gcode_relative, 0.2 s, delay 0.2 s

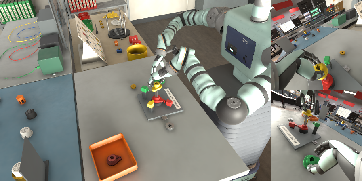R 391 -212 38, -14 37 -92, 94 33 0, 42, tips 13 12 104, 20 66 105, 5 67 105. L 475 -42 136, 0 -35 -94, -100 1 0, 22, tips 13 -23 104, 20 -56 105, 5 -58 105. Base. Camera 736 682 754, -16 -74 -65, -96 27 -7

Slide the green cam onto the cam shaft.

T1 G91 G1 X0.3 Y-0.4 Z-2.8 A0.0 B0.0 C0.0 S21.2
T1 M100 (thumb) 0.5 4.7 -0.5
T1 M100 (index) -0.5 -1.2 -0.8
T1 M100 (middle) 0.0 -2.8 -1.0
T2 G91 G1 X0.3 Y-0.8 Z-25.5 A0.0 B0.0 C0.0 S7.0
